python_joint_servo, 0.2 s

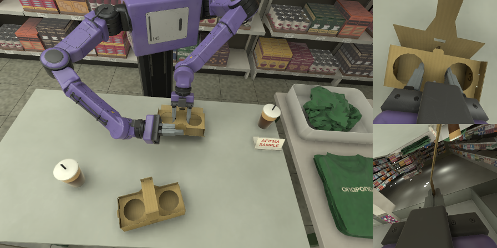R joints 80 57 80 88 45 -45 72, 627 -142 181, 46 88 12, -87 43 22, 5. L joints 118 1 52 100 -85 -48 91, 498 -78 49, 42 -20 -88, -44 -90 -1, 52. Torso joints 690. Base. Camera 981 -317 767, -51 28 -81, 40 91 7
right.servo_j([1.390, 0.988, 1.396, 1.542, 0.789, -0.780, 1.262])
right.gripper.move(0.005)
left.servo_j([2.064, 0.017, 0.908, 1.745, -1.483, -0.830, 1.581])
left.gripper.move(0.052)
torso.move(0.690)
base.move(0.000, 0.000, 0.000)

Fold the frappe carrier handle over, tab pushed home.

right.servo_j([1.370, 1.034, 1.426, 1.641, 0.763, -0.737, 1.060])
right.gripper.move(0.000)
left.servo_j([2.044, 0.017, 0.919, 1.708, -1.407, -0.845, 1.507])
left.gripper.move(0.042)
